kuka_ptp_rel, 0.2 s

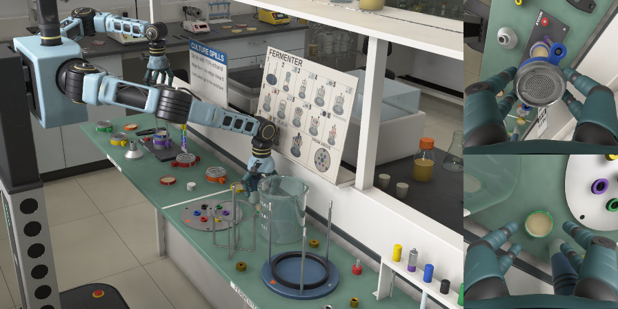R joints 80 51 -106 52 -80 67 51, 545 -457 67, 0 0 -100, -64 77 0, 60, tips 19 -38 131, 19 38 131, -19 38 131, -19 -38 131. L joints 106 44 -104 100 -79 85 80, 484 174 259, 0 0 -100, 91 42 0, 59, tips 19 36 131, 19 -39 131, -19 -39 131, -19 37 131. Torso joints 759. Base. Camera -368 -1811 925, 47 79 -41, 86 -51 0

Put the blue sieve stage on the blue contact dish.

R: PTP_REL {A1 -0.16, A2 -0.15, A3 0.02, A4 -0.27, A5 0.07, A6 -0.09, A7 -0.12}
L: PTP_REL {A1 -0.19, A2 -0.01, A3 -0.11, A4 0.02, A5 -0.17, A6 -0.22, A7 0.02}
L: GRIP(44.7)
L: SET_ring({ring_x 0.0, ring_y -0.1, ring_z 0.9})
